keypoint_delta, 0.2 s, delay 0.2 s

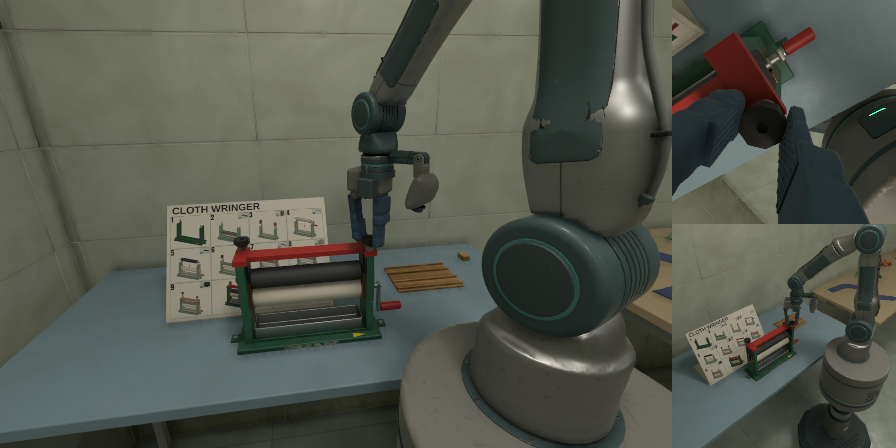R 78 246 601, 1 100 -1, 77 -1 -64, 30. Base. Camera 481, -1 33 95, 100 2 0

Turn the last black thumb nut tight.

R486500494542500511460501490
